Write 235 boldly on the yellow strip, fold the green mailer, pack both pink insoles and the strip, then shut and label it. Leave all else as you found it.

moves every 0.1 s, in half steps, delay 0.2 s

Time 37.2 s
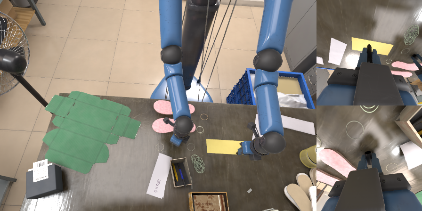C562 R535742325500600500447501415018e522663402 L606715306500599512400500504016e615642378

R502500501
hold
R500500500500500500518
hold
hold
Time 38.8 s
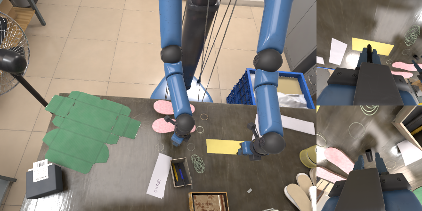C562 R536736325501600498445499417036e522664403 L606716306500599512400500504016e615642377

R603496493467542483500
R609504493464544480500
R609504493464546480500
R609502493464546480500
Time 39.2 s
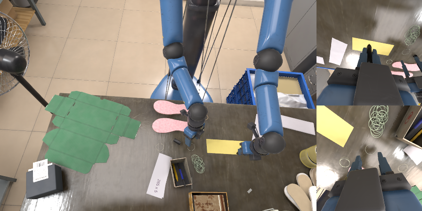C562 R556733324508597475424490436050e526669413 L606715306500599512400500504016e615642377

R603502493463544482500
R583502495469536484500
R564500496478526486500
R552498497482522490500
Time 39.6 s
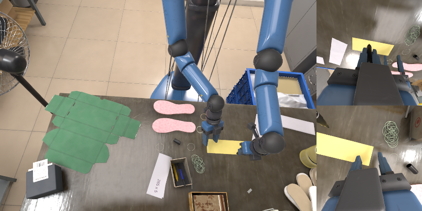C562 R579734322508585448406489468050e532670420 L606716306500599512400500504016e615642377

R551498496482522490500
R558500497478526489500
R562500498478528489500
R555498500482522490500
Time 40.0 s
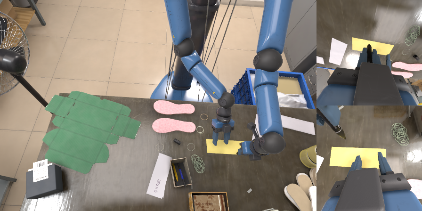C562 R591733321503576435401494488050e538669420 L606716306500599512400500504016e615642377

R540496500487516491500
R518498500
R504500501498502499500
hold
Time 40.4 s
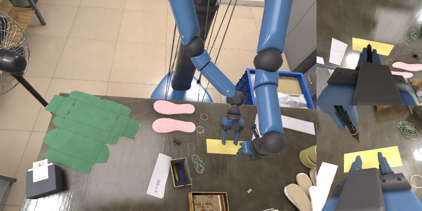C562 R601733321498567426400500503050e549664416 L607716306500599512400500504016e615642377

hold
R497510500500502500540
R494522500500502500540 L502502504
R496526499500502500540 L505510515
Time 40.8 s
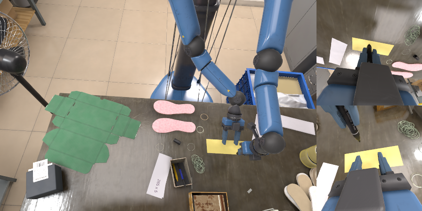C562 R601734321497567426400500504050e550663416 L606716306500599512400500504016e615642377

R497526500500500500537 L511522528
R500524500500500500500 L513534537500502500500
R500524503 L513540540
R502512501 L509538526
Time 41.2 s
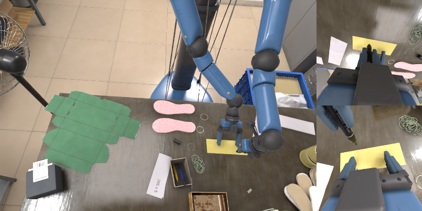C562 R600739321497567426400500505093e552661413 L608719310500599512400500504016e615646381

L505532510
L502520501
hold
hold
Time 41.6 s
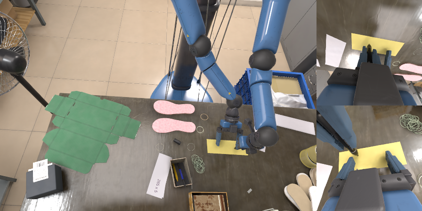C562 R601740321496566425400500505094e555658411 L610726315500599512400500505016e617651386

hold
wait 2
L501502496
hold
hold
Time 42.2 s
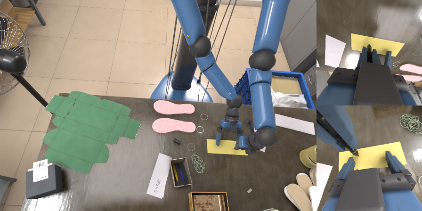C562 R601740321496566425400500505094e555658411 L609727315500599511400500505016e617652386

hold
L501502498
L501504498
L501504498
L500504497
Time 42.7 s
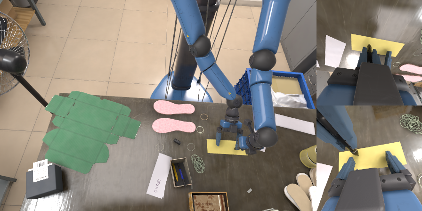C562 R601740321496566425400500505094e555658411 L610727315500599512400500505016e617651386

hold
L501502498
L501502496
L498504490
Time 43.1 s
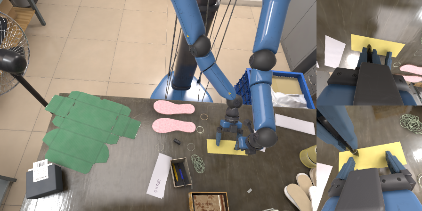C562 R601740321496566425400500505094e555658411 L610728315500599512400500505016e617651385

L495504488
L492504488
L489504491
L487506494
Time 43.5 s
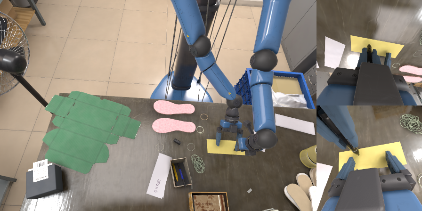C562 R601740321496566425400500505094e555658411 L609728314501599512400500505016e616649383

L487506500
L486506504
L489506509502500501500
L492506512
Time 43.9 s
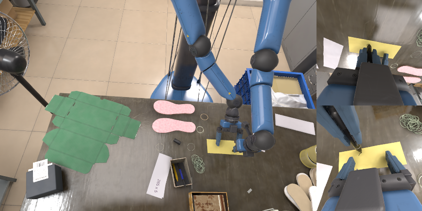C562 R601740321496566425400500505094e555658411 L607728313501599511400500505016e615647382

L497506513
L500506516
L501506517
L504506517
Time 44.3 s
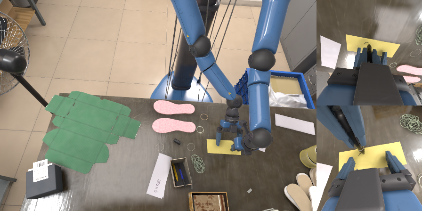C562 R601740321496566425400500505094e555658411 L605728315501599511400500505016e614650384

L508506515
L510506513
L510506513
L512506513
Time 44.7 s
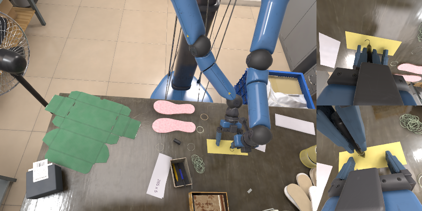C562 R601740321496566425400500505094e555658411 L605728318500599511400500505016e615654388

L512506513
L512506513
L512506513
L512506513
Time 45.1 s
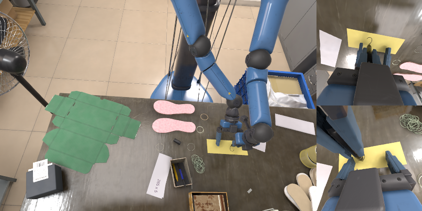C562 R601740321496566425400500505094e555658411 L607728320500599511400499505016e616656391

L512506513
L512506513
L511506509
hold
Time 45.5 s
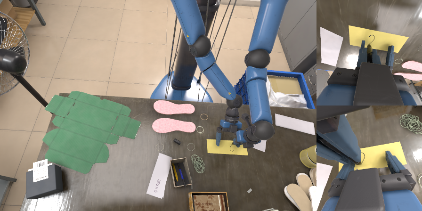C562 R601740321496566425400500505094e555658411 L609728323500599511400499505016e617659394

L500508503
L496506502
L490506502
L487506502
